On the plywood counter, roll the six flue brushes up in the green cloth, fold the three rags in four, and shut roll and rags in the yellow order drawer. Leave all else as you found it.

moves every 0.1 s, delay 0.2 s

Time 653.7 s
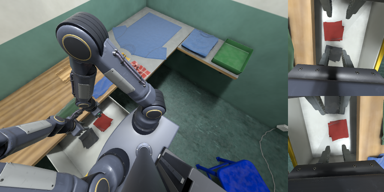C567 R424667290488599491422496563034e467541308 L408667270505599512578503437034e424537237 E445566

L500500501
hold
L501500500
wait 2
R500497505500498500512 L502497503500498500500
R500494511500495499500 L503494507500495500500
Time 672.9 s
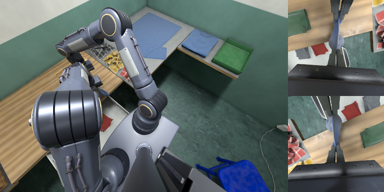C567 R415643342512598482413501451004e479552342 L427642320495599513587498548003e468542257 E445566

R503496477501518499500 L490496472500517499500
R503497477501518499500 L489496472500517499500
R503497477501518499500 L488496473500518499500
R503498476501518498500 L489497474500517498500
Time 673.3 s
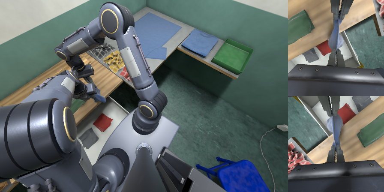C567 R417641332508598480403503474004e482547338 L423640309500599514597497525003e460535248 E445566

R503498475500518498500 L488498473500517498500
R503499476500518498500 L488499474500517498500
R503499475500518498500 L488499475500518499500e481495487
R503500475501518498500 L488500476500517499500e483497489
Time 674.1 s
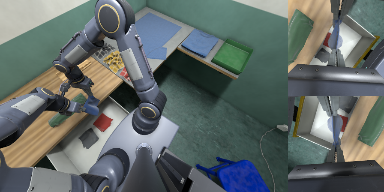C567 R419640312503598478403508525004e483541330 L413640289512599512597492475003e443530235 E445566

R501502472499517498500 L487502478499517498500
R501502472499517497500 L489502479499517498500
R502503473499517497500 L490504480499516498500
R504506474498515497500 L493506481498515498500
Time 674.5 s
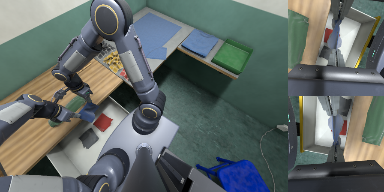C567 R419641301500597477413511548004e482538325 L408640280517598507587488452003e436530231 E445566

R511514476496509495500 L504514481496509496500
R518522479494504493500 L515521481494504493500e493508514
R522526482493501492500 L521526481493501492500e493510518
R522526483493500492500 L522526482493500492500e491511519
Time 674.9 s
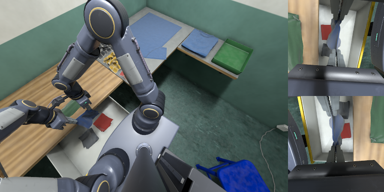C567 R422646291502596474423519561004e478539323 L407645272523597499577482438003e432532233 E445566

R522527482493500492500 L522527483494500492500
R521528483494500492500 L521528483494500492500
R519528485495500493500 L519528484494500493500
R517529486495500494500 L517529485495500494500
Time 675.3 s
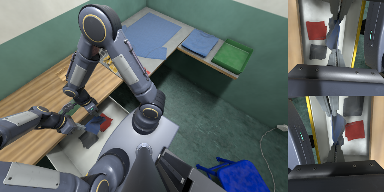C567 R431657283513592464427534559004e470546325 L416656265534593490573467440003e427537241 E445566

R517531487495500495500 L516531487496500495500
R515531488496500496500 L515531488496500496500
R515531488496500496500 L515531488496500496500e485525523
R515532488496500495500 L514531488496500495500e484528523
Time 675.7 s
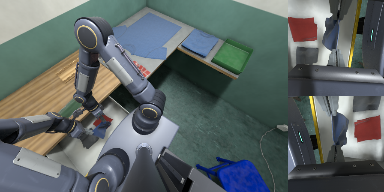C567 R438670278521588458430544557004e461555328 L423669259542589484570457443003e420546249 E445566

R514531489496500495500 L513531489496499495500
R512529491497500496500 L512530490497500496500
R510527492498500497500 L511527491497500497500
R507524494498500498500 L507523494498500498500
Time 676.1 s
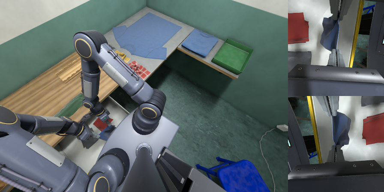C567 R444683273527584453433552554004e452568330 L428683254549585479567448446003e413558257 E445566

R505520497499500499500 L504520497
R503517498 L502517498
R501512499 L501512499
R501508500 L501507499
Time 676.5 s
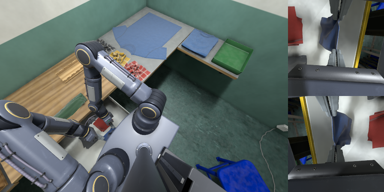C567 R447693271529582451435555553004e448577331 L431693252551583477565445447003e408567261 E445566

R501503500 L501503499
hold
hold
hold
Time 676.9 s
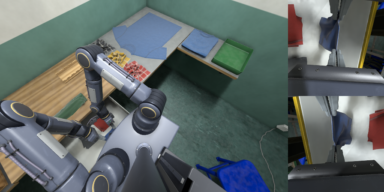C567 R447696271529582451435554553004e447579331 L431696252551583477565446447003e407569262 E445566

hold
R501500500
L500500500
hold
hold
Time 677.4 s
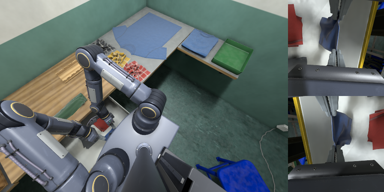C567 R447696271529582451435554553004e447579331 L431696252551583477565446447003e407569262 E445566

L501499500
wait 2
R501499500
R500501501 L500501500
R499504502 L498504501
R496507504 L496508503e499509505
R493509506501500500500 L493509506501500501500e499510505
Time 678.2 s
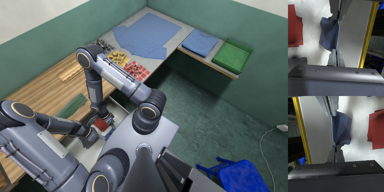C567 R446697272529582451435554553004e447579331 L431696253551583477565446447003e407570262 E445566

R491509508502500501500 L490509508502500502500e499508504
R486508511503500503500 L485507512503500503500e498505502
R484506513504500506500 L484506513504500505500
R484505514506500509500 L484505513506500508500
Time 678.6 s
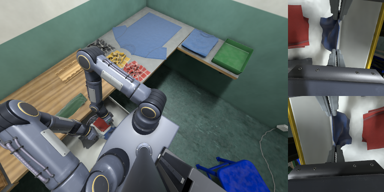C567 R442701275528584453434552554004e446582331 L426700256549585479567448446003e406573264 E445566

R487503512508500509500 L487504511508500510500
R488502510508500509500 L488502510508500509500
R490502508506500507500 L490502508506500507500
R492502507505500506500 L491502507504500506500
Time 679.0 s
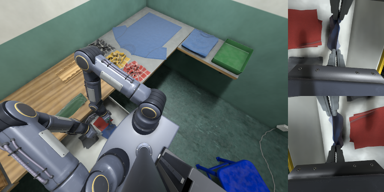C567 R436703280517591462428538558004e445578328 L420702261538592488572462442003e406571262 E445566

R495501505 L495501504503500504500
R499500502502500502500 L498499501
R500499500 L500499500
hold
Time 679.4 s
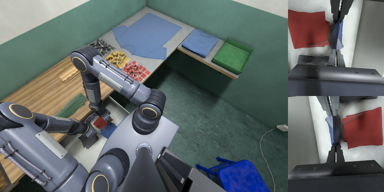C567 R433704282512593466426531560004e445577326 L418703263533594492574469440003e405570261 E445566

hold
hold
R499500502501500501500 L499500501501500502500
R497501503503500503500 L497500503503500504500
R494501505505500505500 L494501505505500506500
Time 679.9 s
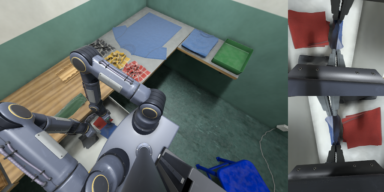C567 R433704282511594467426530560004e445576325 L417703263532594492574470440003e405570261 E445566

R493501506506500507500 L492502506506500507500
R490502508507500509500 L490503507507500508500
R489504510508500510500 L489503509508500509500
R489506509508500510500 L489505509508500510500
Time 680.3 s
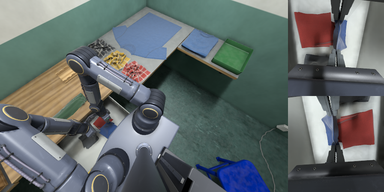C567 R430704285502596474424518562004e444573320 L414704266523597500576481438003e404569258 E445566

R491507508508500510500 L490507508508500511500
R492508508509500510500 L491509507508500511500
R491509508509500510500 L491509508509500510500
R491510507509500510500 L491509508509500510500
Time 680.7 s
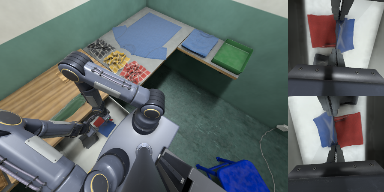C567 R425707289488598485422500563004e440573309 L410707270509599511578500437003e399571254 E445566

R491509508508500510500 L491509507508500510500
R491509508509500510500 L491510508508500511500
R491510509509500510500e492516469 L490510509509500511500e482524488
R490510509509500511500e493519470 L489510509509500510500e482526487
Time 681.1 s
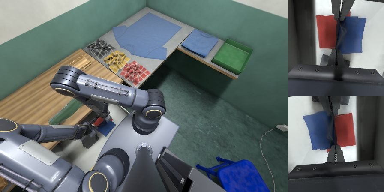C567 R421712292474597496423482562004e436577295 L405711273494597522576519438003e392578250 E445566

R489510510508500511500e493521472 L489510509508500510500e485525490
R489509510508500510500 L489509509508500510500e488525493
R490508510508500509500 L490508509508500509500
R491507508507500508500 L491507508507500508500
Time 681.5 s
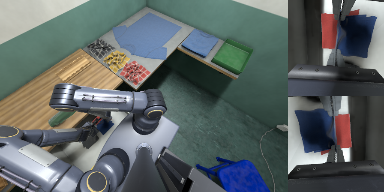C567 R416716296460591507427463558003e434585283 L401715277481592534572537441003e386588246 E445566

R493506506506500507500 L492506507505500507500
R496504505504501505500 L495504505504499505500
R497502504503500504500 L497502503503499504500
hold
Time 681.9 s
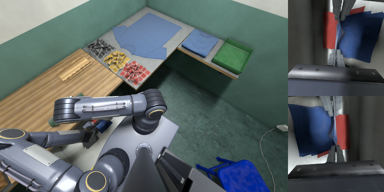C567 R413719299451586515432452555003e433592275 L397718280472587541568548445003e384595245 E445566

L500500500
hold
hold
R501500500
R501500500500501500531 L500499500500500500531
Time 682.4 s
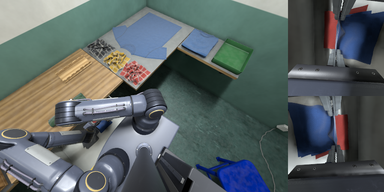C567 R412719299450585516432450554003e433593274 L397718280470586542568550446003e383597245 E445566

R500498501 L500498501
R500497501500500500500 L499497501
R499496502 L499496502
L499497502
R499497501 L500498501
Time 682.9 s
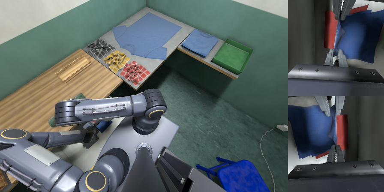C567 R412718300450585516433450554007e433592274 L396718280470586542568550446029e383596245 E445566

R500498500 L501498500
R502496499 L502496499
R504494498 L503493498
R505489497 L504489497
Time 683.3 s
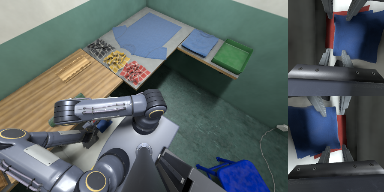C567 R411718300450585516433450554034e434591274 L396717281470586542568550446034e384595245 E445566

R506485496 L506485496
R507480494499500499500 L508481494499500499500
R510476492498500497500 L510477492498500498500
R512471491496500495500 L512472491496501496500e507466493
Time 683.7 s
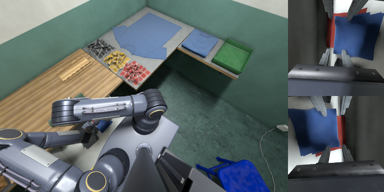C567 R413713299450585516432450554034e435585273 L398712279470586542568550446034e385589245 E445566

R514469490495500493500 L513470489494500493500e512458492
R514467490494501491500 L514467489493500491500
R514466490493501490500 L513467489493500491500
R512465492494500490500 L511466491492500492500
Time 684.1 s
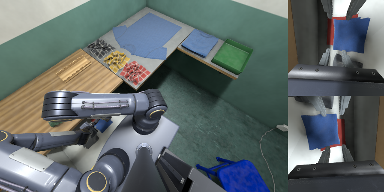C567 R418701295457590511429459557034e441568277 L402701275477590536571541443034e390572242 E445566

R509465495494500490500 L508466492492500492500
R507464497495501490500 L506464494492500492500
R505464498495501491500 L504464496492500493500
R504465497495500491500 L503465498492500493500
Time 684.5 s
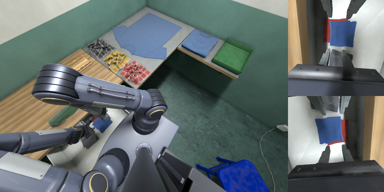C567 R422686292471596503424475561034e453551288 L406686272489596526575525439034e406551241 E445566

R504467499496500491500 L502467499493500493500
R503472499497500492500 L502472498494500494500
R503476498497500494500 L502476497495500496500e535487504
R502480499497500495500 L502481497495500497500e526492504
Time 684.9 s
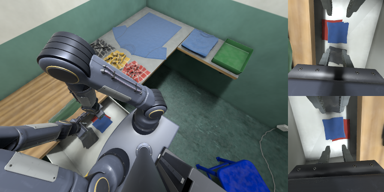C567 R424672291484599497422489562034e464541295 L407672271499599516577511437034e426539243 E445566

R502485500498501496500 L502485499496500497500e517495502
R501492499 L501492499e508498500
R501497499500500499500 Le502500500
R501499499 L500499499
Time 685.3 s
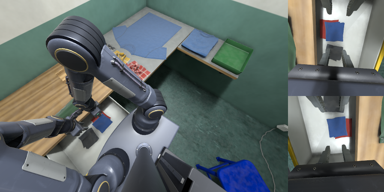C567 R424664291490599494422496563034e468538298 L407664270504599510578504437034e434536244 E445566

hold
hold
hold
R496499500500500500540 L496499500500500500540
R490498501500500499540 L490498500499500501540
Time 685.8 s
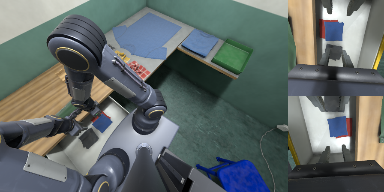C567 R424664291491599494422497563034e469538298 L407664270504599510578503437034e435536244 E445566

R485496502501500499540 L484496500498500501540
R481495503501501499540 L480495501498500501540
R476494503502501498540 L473494501498500501540
R472493503502500497540 L469494501497500501540
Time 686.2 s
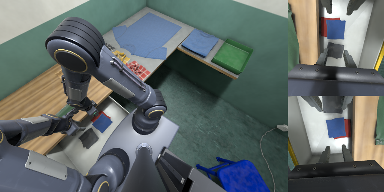C567 R418663292492600495422497563048e466539298 L401663270503600508578503437059e434537245 E445566

R469493504502500497540e484511493 L466493501497500501537e492508510
R467493505502501497536 L464492502497501502500e491509511
R466493507502501497500 L463493505497501502500e490511512
R466494509502500498500 L464495507497500501500
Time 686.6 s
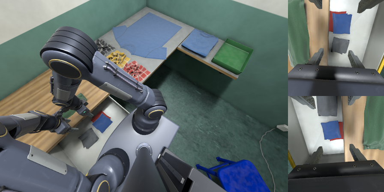C567 R406660293497600498423499564094e460544295 L387660271502600504577501436083e430540248 E445566

R467497513501500499500 L465497510497500501500
R468499516501500499500 L466498514
R469501520 L468500519
R470502521 L470502521e484522515
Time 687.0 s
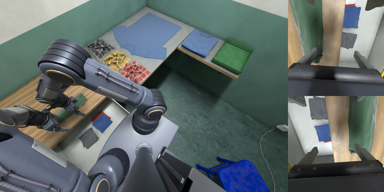C567 R391659298500600500423500564110e453551296 L372659275501600500577500436110e424546253 E445566

R474503521 L474503521
R478503519 L478503520
R482502516 L482502516
R485501513 L486502513
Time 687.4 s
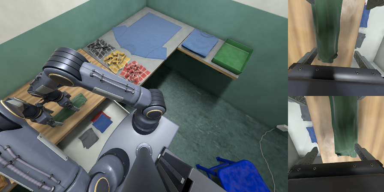C567 R380660307501600500423500564110e446560300 L360660283501600500577500436110e418555258 E445566

R490501510 L490501509
R493501507 L493501506
L497499503
hold
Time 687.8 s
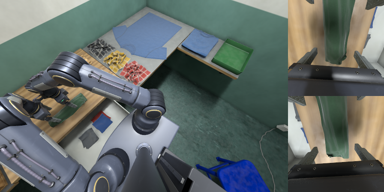C567 R375661311500600500423500564110e443565302 L355661287500600500577500436110e415559260 E445566

R501499500
hold
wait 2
R501503499 L501503500
R501507499 L502507499
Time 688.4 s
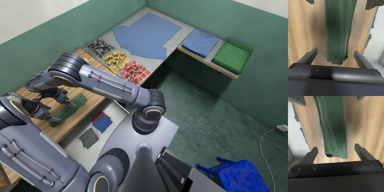C567 R374661311500600500423500564110e443565303 L355661288500600500577500436110e414559260 E445566

R501512500 L502512499
R501514500 L502514499
R501516500 L502516499
R501517499 L502517499
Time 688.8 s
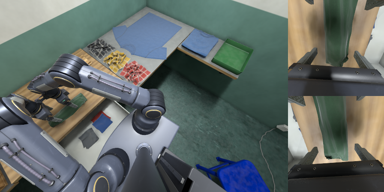C567 R374666311500600500423500564110e442568303 L355666288500600500577500436110e413561261 E445566

R502518499 L502518499e497512507
R501516499 L501516499
R501513500 L501512499
R501509500 L501509500
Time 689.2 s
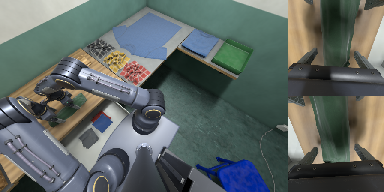C567 R374673311500600500423500564110e440572303 L355673287500600500577500436110e412565263 E445566

R501505500 L501506500
R501503500 L501503500
hold
hold
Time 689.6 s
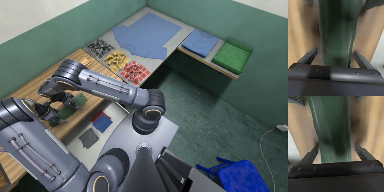C567 R374676311500600500423500564110e439573303 L355676287500600500577500436110e411567263 E445566

hold
hold
hold
L502499500
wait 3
R501499499500500500497 L501499500500500500497
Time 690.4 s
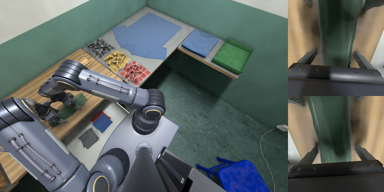C567 R374676311500600500423500564110e439573303 L356676288500600500577500436110e411567264 E445566

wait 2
R501500500500500500497
L501500499500500500497
R501499500500500500497
R501499500 L501499499500500500497
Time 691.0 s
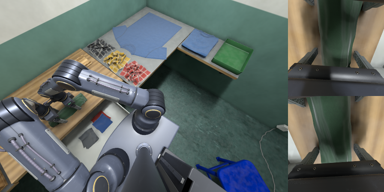C567 R374676311500600500423500564104e439574303 L356676288500600500577500436104e411567264 E445566

R501499500500500500497 L501499500
L501499500500500501497
R501499500500500500497
L501499500500500500497
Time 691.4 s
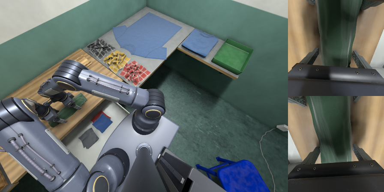C567 R374676311500600500423500564098e439574303 L356676287500600500577500436098e411567264 E445566

R501499499500500501497
L501499500500500500497
R501499500500500500497
L501499499500500500497
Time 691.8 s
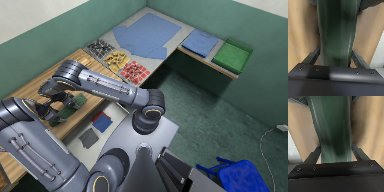C567 R374676311500600500423500564092e439573303 L356676288500600500577500436092e411567264 E445566

R502500500500500500497
L501499500500500500497
R501499499500500500497 L501499500
L501499500500500500497
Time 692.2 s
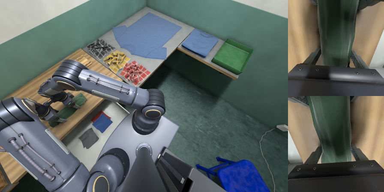C567 R374676311500600500423500564086e439573303 L356676287500600500577500436086e411567263 E445566

R501499500500500500497
L501499500500500500497
R501499500500500500497
L501499500500500501497
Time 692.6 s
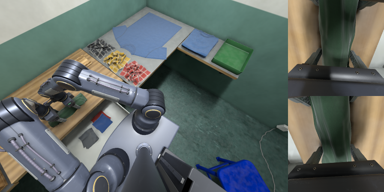C567 R374676311500600500423500564080e439573303 L356676288500600500577500436080e411567263 E445566

R501499500500500500497
L501499499500500500497
R501499500500500500497
L501499500500500500497
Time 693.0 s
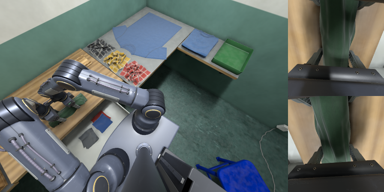C567 R374676311500600500423500564074e439573303 L356676288500600500577500436074e411567264 E445566

R501500499500500501497 L501499500
L501499500500500500497
R501499500500500500497
R501499500 L501500500500500500497
